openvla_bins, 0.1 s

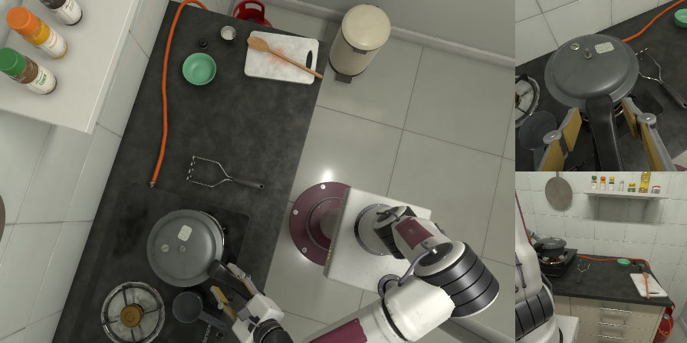R -80 278 880, -55 -36 76, 59 -81 4, 60. Camera 2031, 0 -12 -99

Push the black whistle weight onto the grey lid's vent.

121 111 130 128 131 133 106
